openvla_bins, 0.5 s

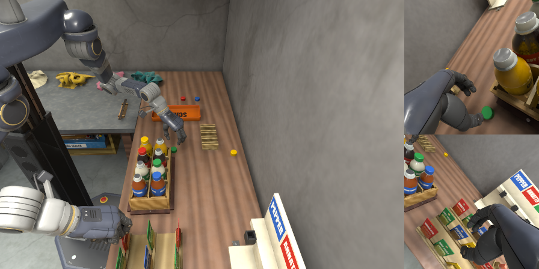R -230 249 598, -4 75 65, 91 -25 34, 37, tips 15 21 125, 23 73 125, 6 73 126, -10 40 66, -21 39 60. L -130 23 1102, -3 75 66, -90 -31 31, 43, tips 15 -18 125, 23 -76 126, 7 -76 125, -10 -40 66, -21 -39 60. Base. Camera 834, 4 -75 -66

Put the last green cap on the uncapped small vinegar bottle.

128 128 128 128 128 128 100 128 128 128 128 128 128 128 128 128 128 128 128 128 128 128 124 148 154 130 123 122 114 128 128 128 128 128 128 128 128 128 128 128 128 128 128 128 128 128 128
